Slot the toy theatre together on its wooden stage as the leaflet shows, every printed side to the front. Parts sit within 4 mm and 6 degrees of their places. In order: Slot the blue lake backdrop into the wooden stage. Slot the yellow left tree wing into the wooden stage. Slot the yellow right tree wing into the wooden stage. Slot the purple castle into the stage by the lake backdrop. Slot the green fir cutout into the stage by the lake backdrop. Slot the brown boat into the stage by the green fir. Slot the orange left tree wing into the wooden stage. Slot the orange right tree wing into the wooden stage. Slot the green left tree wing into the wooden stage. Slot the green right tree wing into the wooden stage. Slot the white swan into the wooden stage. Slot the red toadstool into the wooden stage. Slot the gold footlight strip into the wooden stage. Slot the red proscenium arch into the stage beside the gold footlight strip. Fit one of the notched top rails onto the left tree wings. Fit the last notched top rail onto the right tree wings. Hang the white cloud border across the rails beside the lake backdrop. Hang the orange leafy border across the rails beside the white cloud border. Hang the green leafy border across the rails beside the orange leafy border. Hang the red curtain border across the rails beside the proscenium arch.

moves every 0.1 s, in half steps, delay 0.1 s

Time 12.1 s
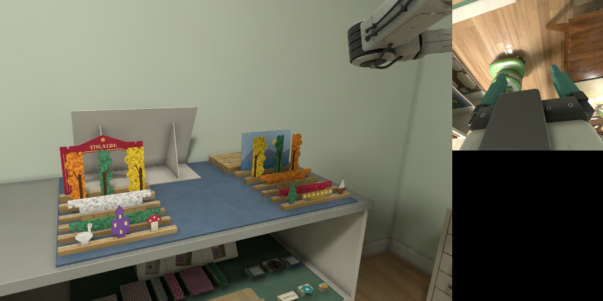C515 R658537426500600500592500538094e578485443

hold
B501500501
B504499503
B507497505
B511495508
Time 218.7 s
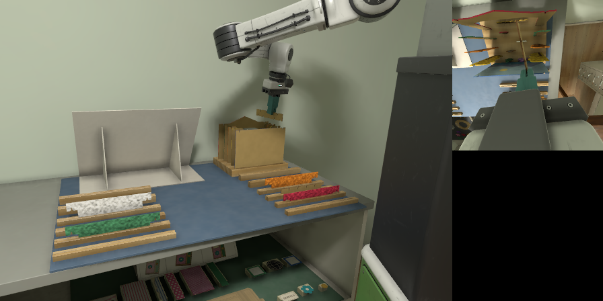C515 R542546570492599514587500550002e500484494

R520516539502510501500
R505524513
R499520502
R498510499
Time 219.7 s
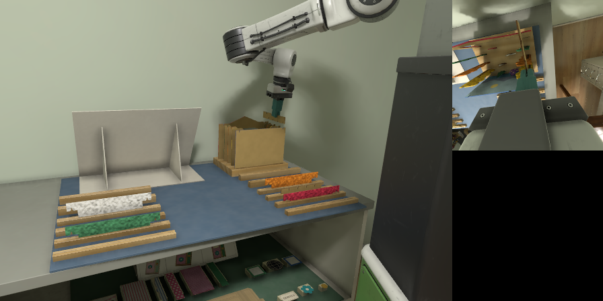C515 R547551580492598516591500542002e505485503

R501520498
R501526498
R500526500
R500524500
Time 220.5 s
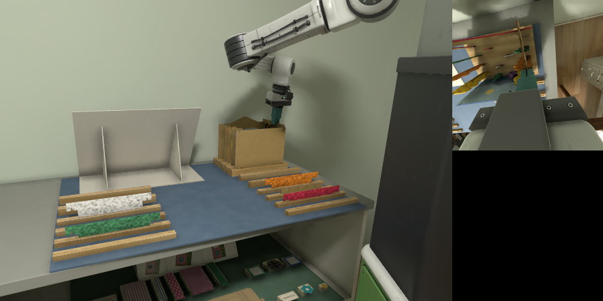C515 R547559580494599515591499542002e507490502

hold
R500500500
R500500500498500499510
hold
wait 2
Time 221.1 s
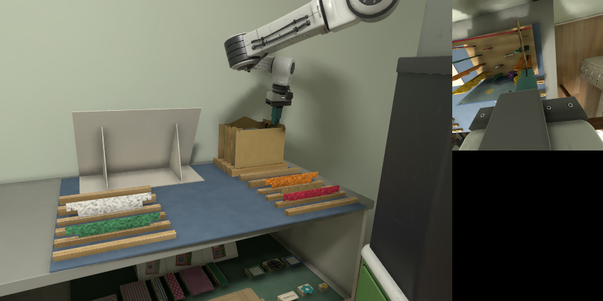C515 R547559580494599515591499542005e507490502

hold
hold
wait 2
R500480496
R502462486500496500500e488476497
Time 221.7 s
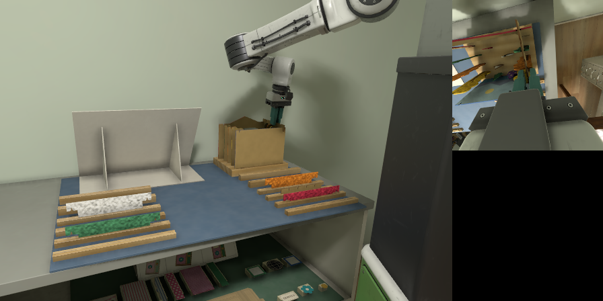C515 R547559580494599515591499542012e507490502

R504454460496486498500
R509464432493476497500
R512488405490468493500
R515512386488462492500e478528436
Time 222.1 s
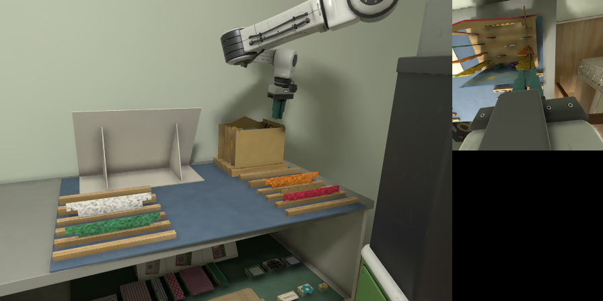C515 R548551572494599512586500550012e503487498

R516532380488460492500e480536426
R515542382489462491500e486544417
R515548386490462489500e493550412
R516550391491464490500
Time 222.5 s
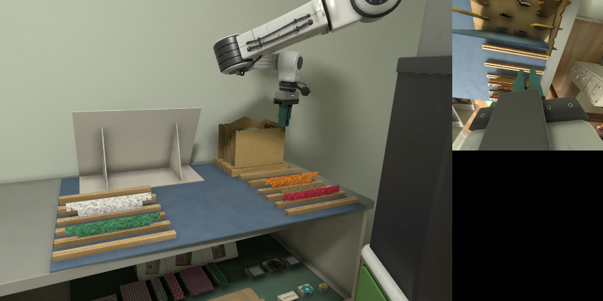C515 R551557547498600503569500572012e499494483

R517552394491464490500
R517552392491464490500
R516554389492462488500e514536384
R517554392494464489500
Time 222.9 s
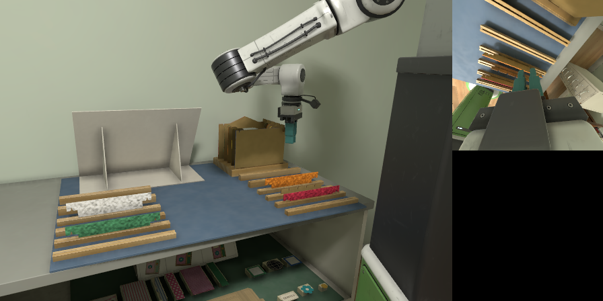C515 R554568525505600498548500588012e500505461

R516550400494466489500
R514544414496470489500
R509530440497480492500
R505518463498488495500
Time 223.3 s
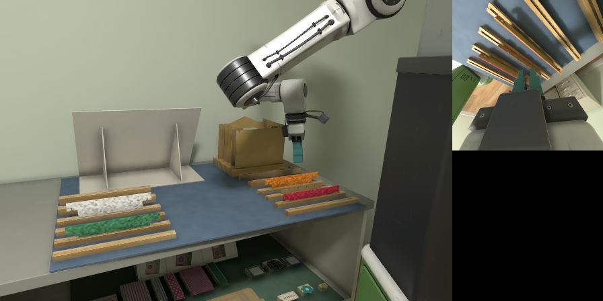C515 R558579502515599497522500598012e506510433

R501510483
R501506492
hold
hold
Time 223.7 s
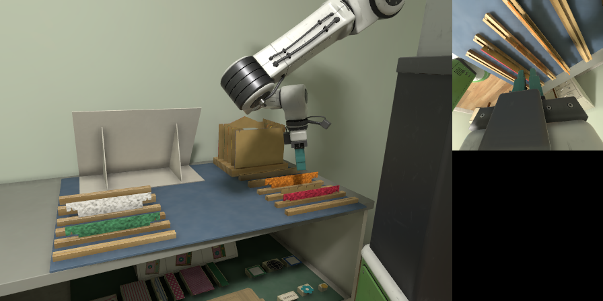C515 R559581498517599497519500598012e507510430

hold
R500500500500498500500
hold
R500500500500500500500
hold
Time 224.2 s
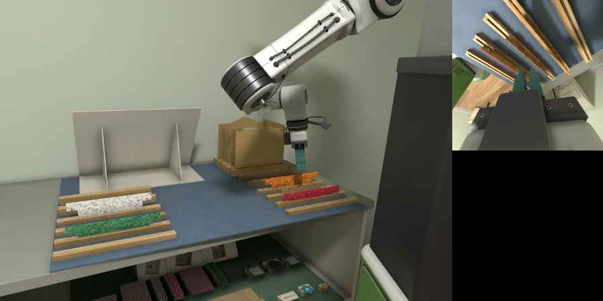C515 R559581498517599497518500598012e507510430

hold
R500506500500490500500
R500514500500478500500
R500524500500464500500
R499532502500454500500
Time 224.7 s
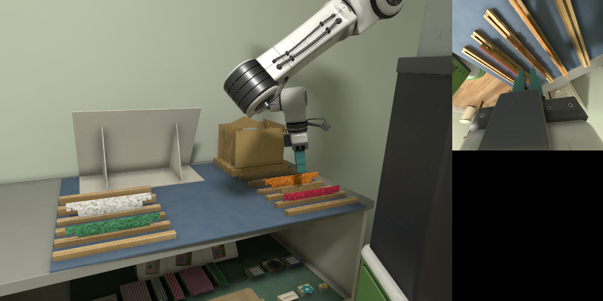C515 R558584499517599499503500600012e510513427

R501534503500448500500
R501536503500448500500
R500534500500456500500
R500532500500466500500
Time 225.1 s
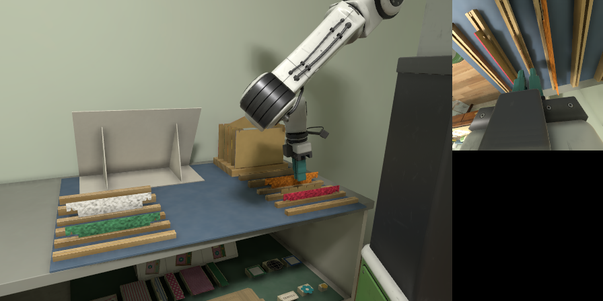C515 R558592499516599505468500595012e519519420

R500536500500480500500
R499536502
R500522500
hold
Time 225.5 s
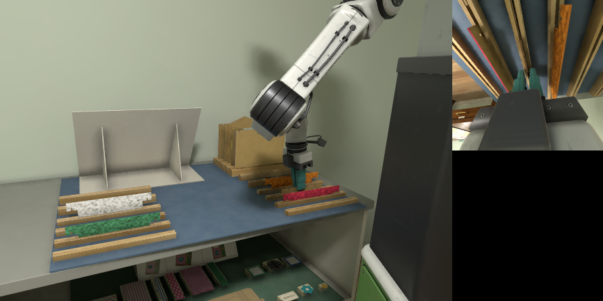C515 R558598499516599507459500591012e522522419

hold
hold
R500500500500500500488
hold
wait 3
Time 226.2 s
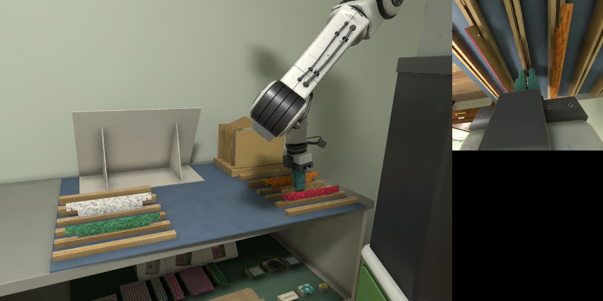C515 R558599499516598507459500591002e523522419

hold
hold
hold
R501480498
R498456499
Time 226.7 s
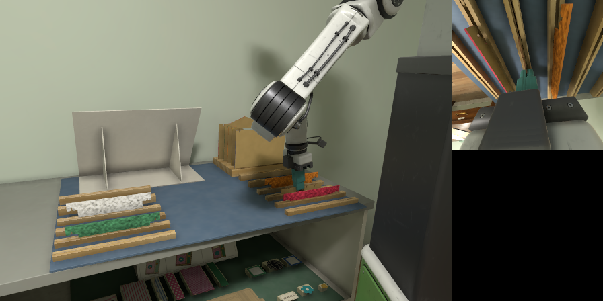C515 R558598499516598507459500591002e523522419

R494424504500504500500
R491400511500508500500
R481386522500514500500
R472384534500522500500
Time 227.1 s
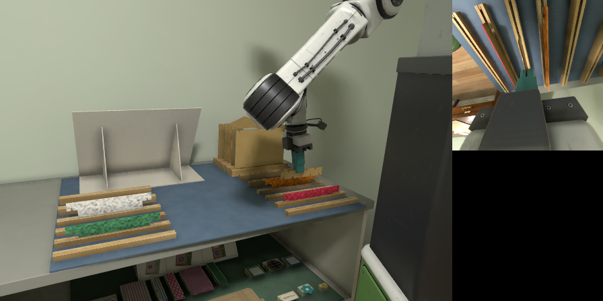C515 R557581501516598506463500593002e519518419

R460392546500532500500
R452402558500538500500
R441414568500546500500
R433428577500552500500
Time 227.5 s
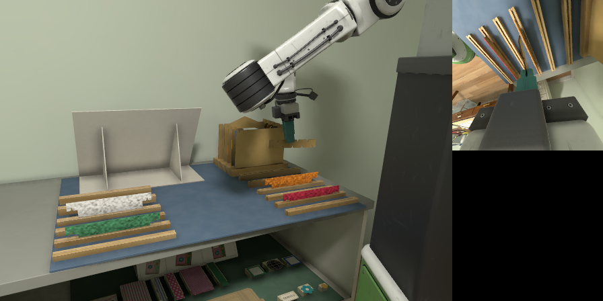C515 R548559511517598502486500599002e507512432

R427444586500558500500
R423456590502562501500
R419468593502562501500
R417476594502562501500e476436594
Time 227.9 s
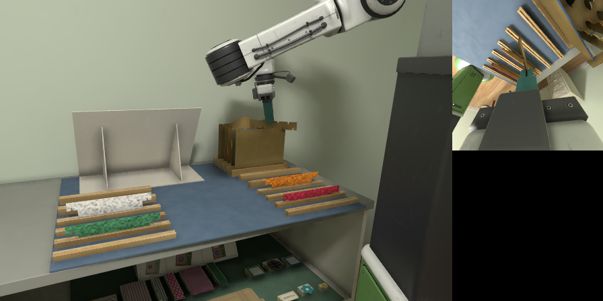C515 R530547531516598494534500594002e495496457

R417482594500564500500
R415486593502564501500
R414492595502564501500
R415498593502564501500
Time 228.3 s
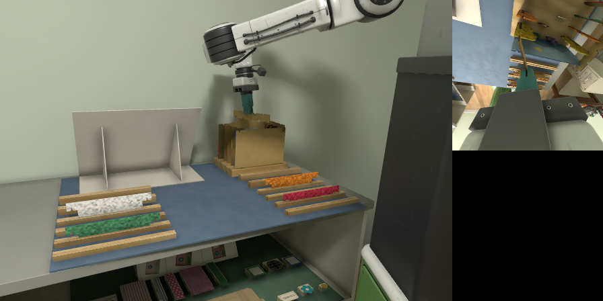C515 R515544549513598488569500573002e493487472

R428512579501554503500
R445526561501542503500
R468530534501524503500
R485530513501510503500e508502512
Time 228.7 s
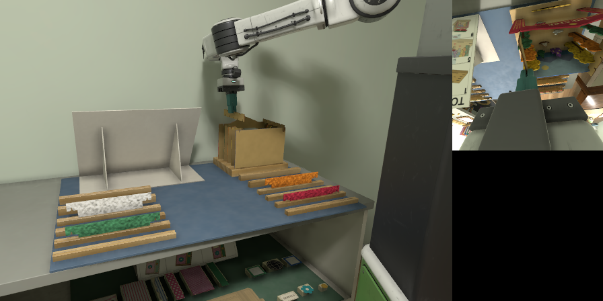C515 R501547564508598484590500544002e497481490

R496522500
R498512499
hold
hold
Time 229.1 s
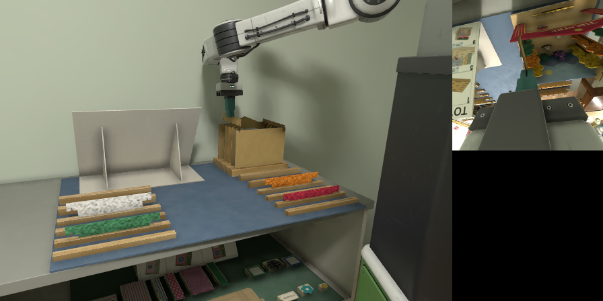C515 R500551565507598484591500542002e498482492

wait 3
R500510500501500498500
R500520500
R501526498
R503524499
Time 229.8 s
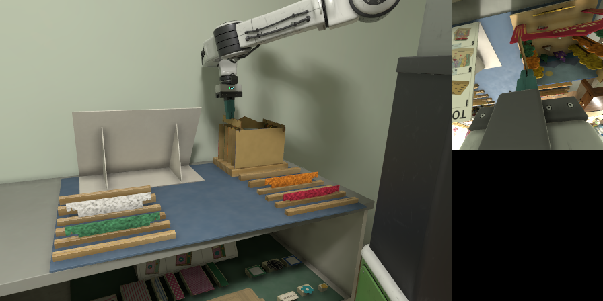C515 R500553565508598484591499542002e499484492

R502524501
R500522500
R500514500
R501508498500500500500
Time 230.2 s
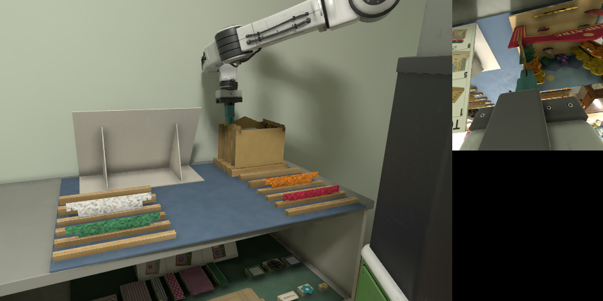C515 R500559565508599485591500542002e500487492

R500500500
hold
hold
R500500500500500500510
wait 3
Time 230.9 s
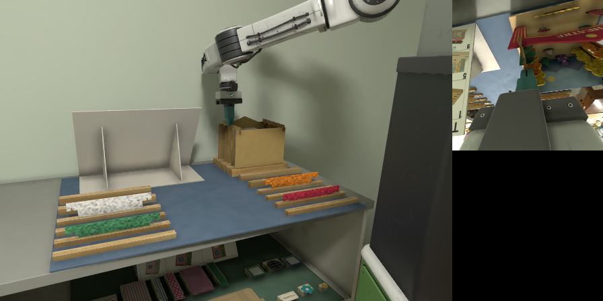C515 R500559565508599485591500542002e500487493

hold
hold
hold
hold
R501482498
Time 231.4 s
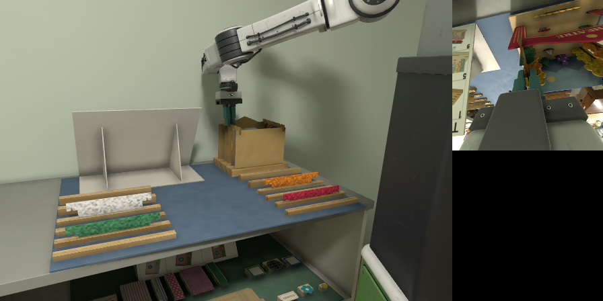C515 R500559565508599485591500542012e500487493

R499466493
R491462470502494501500e478482462
R484470443504488502500e468488429
R471484413505482502500e466500395
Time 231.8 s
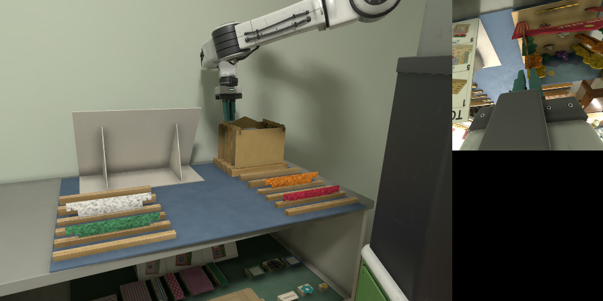C515 R499553560507599486590500545012e498484489

R465498392507478503500e470508375
R457508385506476505500
R454512386506476505500
R451516389506474505500
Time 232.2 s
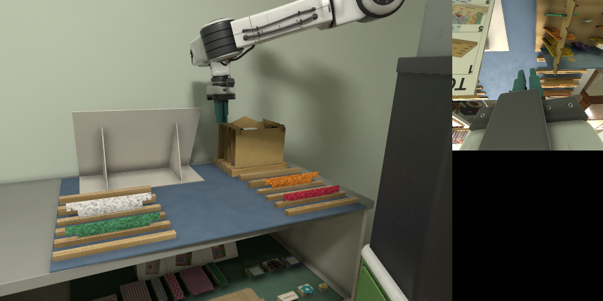C515 R491553538506600492581500558012e492485464

R447518389505474504500e509508381
R441520391505476504500e516506391
R438520394506476507500e521506398
R434522396506476507500e527508405
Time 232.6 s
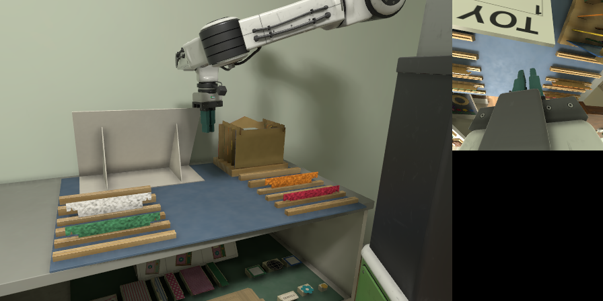C515 R479557515503600498569500572012e493488439

R429520398506476507500e528506416
R426520400504474506500e530506428
R423520402503474508500e529506439
R420520405505476509500e526506450
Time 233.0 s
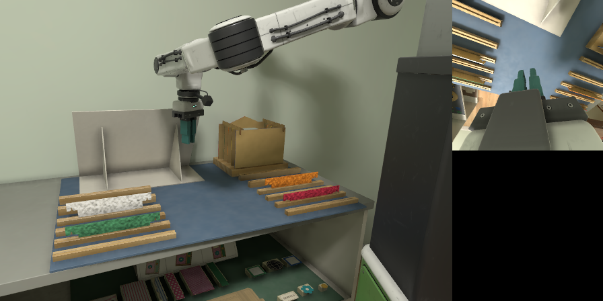C515 R464561494498600502555500584012e499490420

R418520409505476509500e522504460
R414520412503476508500
R409522414503476508500
R406522417503476508500
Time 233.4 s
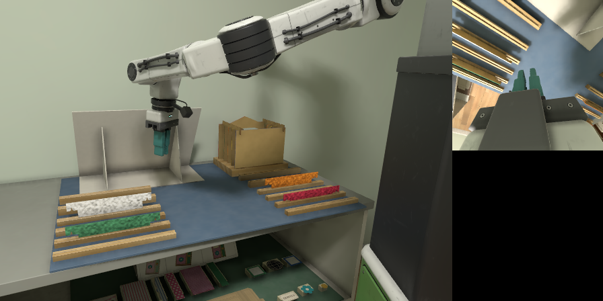C515 R446566474492600504539500592012e504491412

R407522419502476510500
R411522430502478510500
R421524441500480509500e486500527
R445520460499486506500
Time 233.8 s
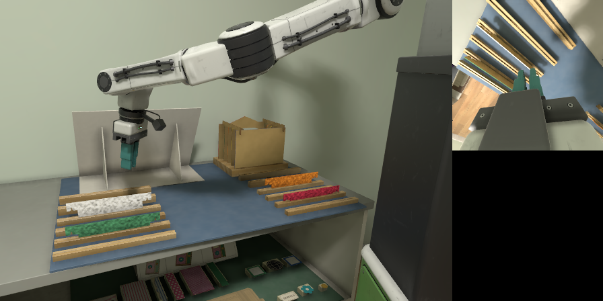C515 R425572457485599504521500598012e503493415

R470516480
R487512494
R496506500
R499502502
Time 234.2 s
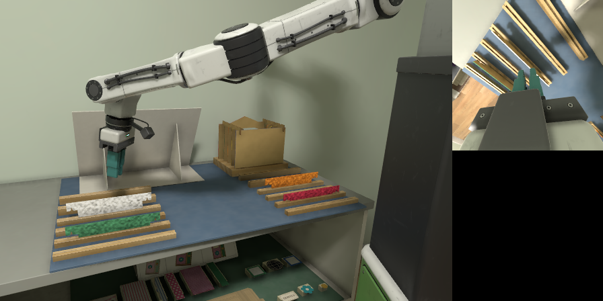C515 R421575454484599503519500598012e502493418

hold
hold
hold
R500498500500498500500
hold
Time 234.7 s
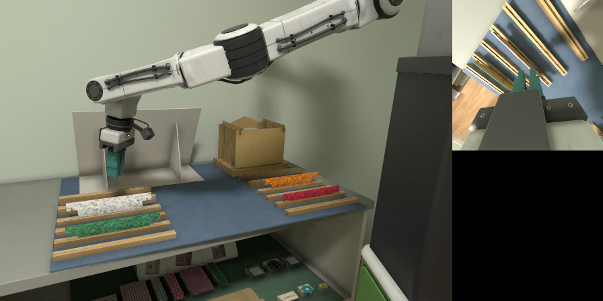C515 R421575454484599503519500598012e502493418

hold
hold
R500508500500488500500
R501518498500474500500
R501530498500460500500
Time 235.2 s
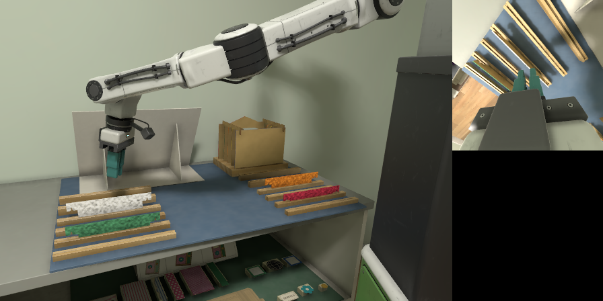C515 R421575454484599502515500599012e502494418

R501536498500448500500
R502540496500442500500
R502538496499444502500
R502540496499458502500
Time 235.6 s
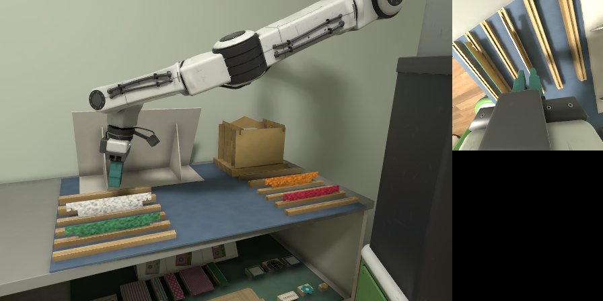C515 R421583454484599497480500598012e501497423

R500542500500476500500
R500544500500490500500
R502542501
R500526500
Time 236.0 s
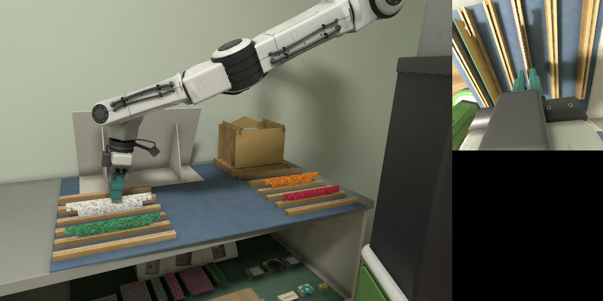C515 R421592453485599493459500591012e501501430

hold
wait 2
R500498500500500500488
hold
hold
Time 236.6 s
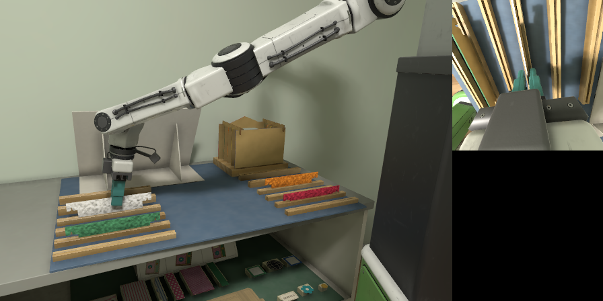C515 R421595453485599493459500591012e501502433

hold
hold
hold
R501500498
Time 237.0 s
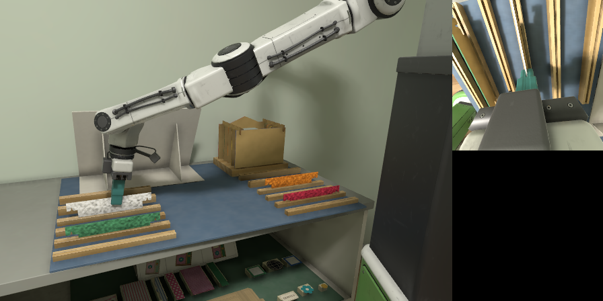C515 R421595453485599493459500591001e501502433

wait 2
R500480500e498484484
R501456498
R501432498
R505422502500502500500
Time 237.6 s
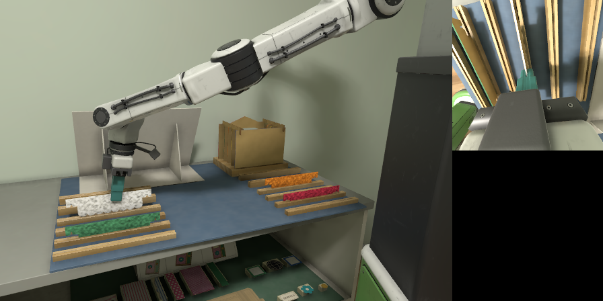C515 R421591453484599493459500591001e501499429

R524422515500516500500
R548430526501532498500
R572436541501548498500e523474429
R588440552501558498500
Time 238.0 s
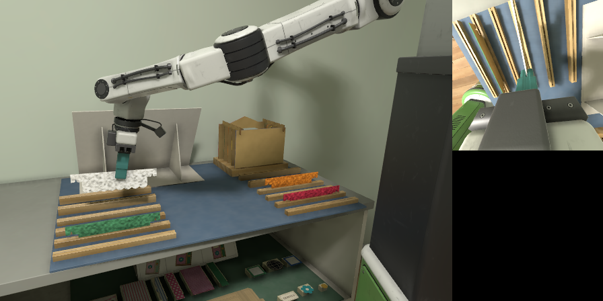C515 R426575456483599495470500595001e503494416

R596446560499566497500
R596450565500570500500
R598456570501570498500e510478472
R599458572501570498500e500474485
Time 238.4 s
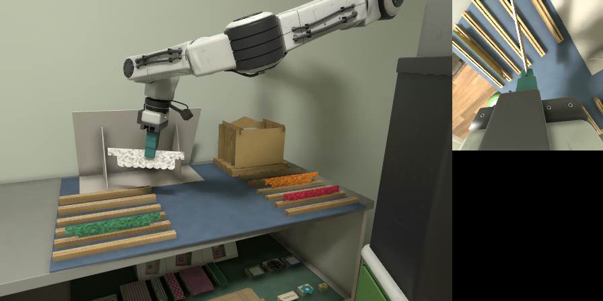C515 R448562470483598504522500598001e508488403

R596460575501572498500
R594462579501574498500
R592462583501574498500
R590464584500572500500
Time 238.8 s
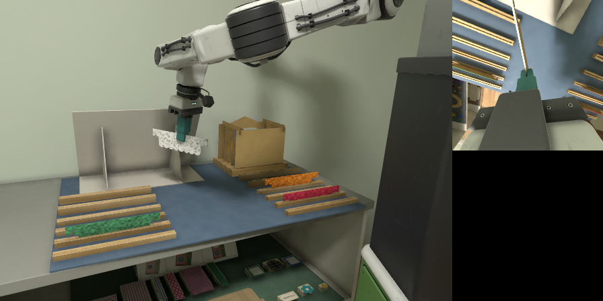C515 R468553485487599512568500573001e506484404

R588464583500572500500e467474540
R585466584501572498500
R582468587501572498500
R580468590500572500500
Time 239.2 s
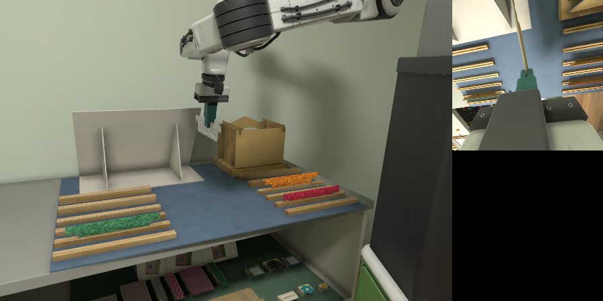C515 R487546503495599516596500529001e499479414

R579468592500572500500
R575470592500570500500e461480597
R574472594501570498500
R572474595501572498500
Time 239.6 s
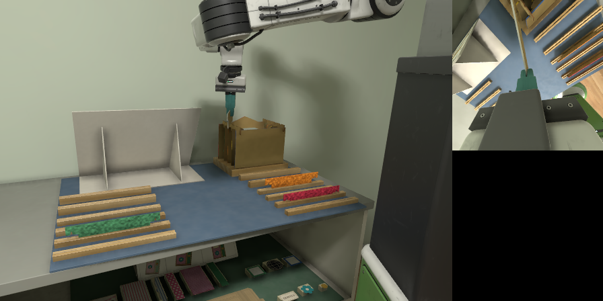C515 R501540520502599517599501483001e492476428

R568476598500572500500
R565478599500570500500
R563486600500570500500e498486628
R557494598500568500500e508488626
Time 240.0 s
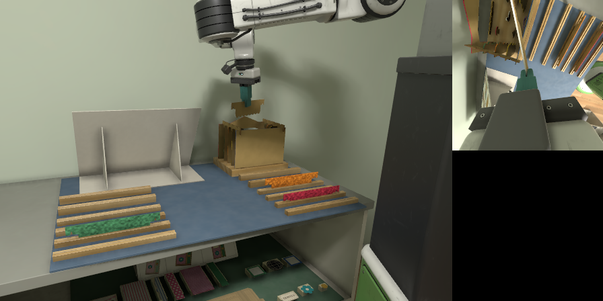C515 R516535541511599512577500436001e488474454

R545508581500554500500
R531524558503538499500
R516546529503520499500
R505562509
